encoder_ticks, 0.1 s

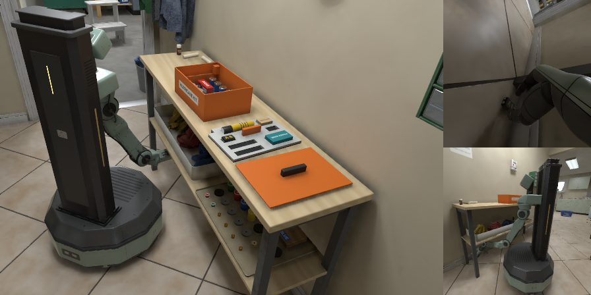R joints 23 21 58 31 -40 -88, 703 -200 51, 30 -39 -87, 79 61 0, 23, tips 19 27 149, 20 86 150, 8 52 90, -13 48 80. Torso joints 16. Base. Camera -1079 -962 1471, 79 26 -55, 35 -94 6
2310,2285,2704,2401,1594,1047,23,19,27,149,20,86,150,8,52,90,-13,48,80,16,0,0,2048

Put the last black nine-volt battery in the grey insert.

2316,2310,2652,2432,1608,1002,23,19,27,149,20,86,150,8,52,90,-13,48,80,16,0,0,2048
